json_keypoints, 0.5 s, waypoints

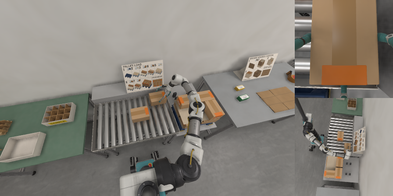R 695 -303 67, -1 44 -90, 88 -43 -22, 129, tips 0 -74 200, 65 38 200, -55 32 200. Base. Head -12 57. Camera 81 -24 1066, 53 -11 -84, -21 -98 0
{"arm": {"points": [696.9, -355.7, 174.6, 630.0, -271.3, 83.1, 760.9, -335.1, 50.3], "thumb": [0.0, -73.8, 199.9], "index": [65.2, 37.9, 200.2], "middle": [-55.3, 32.1, 199.9]}, "base": [0.0, 0.0, 0.000], "head": [-0.209, 0.993]}

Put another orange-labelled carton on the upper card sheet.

{"arm": {"points": [697.9, -355.6, 195.1, 640.2, -275.7, 101.2, 752.7, -330.6, 73.1], "thumb": [0.0, -33.8, 198.9], "index": [15.7, 7.8, 196.5], "middle": [-8.9, 5.1, 192.0]}, "base": [0.0, 0.2, 0.000]}
